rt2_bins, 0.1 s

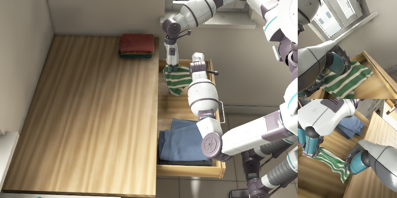R 523 -494 192, -2 -32 -95, 5 95 -32, 0, tips 23 51 151, 31 72 154, 5 70 153. L 383 -485 190, -2 -37 -93, 4 93 -37, 0, tips 24 -53 151, 31 -71 155, 6 -68 153. Base. Camera 682 1061 1618, -1 -67 -74, -100 1 1

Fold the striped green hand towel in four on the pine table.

0 128 130 133 129 126 128 255 128 128 128 128 128 128 128 128 128 128 129 134 130 129 128 255 128 128 128 128 128 128 128 128 128 128 128 128
